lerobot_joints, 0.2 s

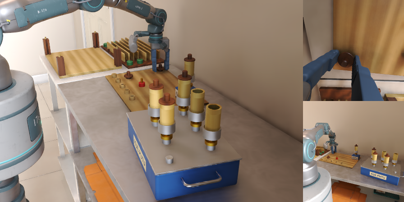R joints -38 75 40 0 64 -57, 631 473 23, 0 1 -100, -100 -8 0, 40. Torso joints 209. Base. Camera 456 -1042 572, 9 90 -43, 99 -10 -1
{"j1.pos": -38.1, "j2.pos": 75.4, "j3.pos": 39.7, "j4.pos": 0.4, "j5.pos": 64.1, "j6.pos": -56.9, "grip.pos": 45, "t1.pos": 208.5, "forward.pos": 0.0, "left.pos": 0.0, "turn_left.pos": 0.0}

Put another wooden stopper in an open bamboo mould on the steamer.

{"j1.pos": -38.1, "j2.pos": 75.5, "j3.pos": 39.6, "j4.pos": 0.4, "j5.pos": 64.3, "j6.pos": -56.9, "grip.pos": 34, "t1.pos": 208.5, "forward.pos": 0.1, "left.pos": 0.1, "turn_left.pos": 0.0}
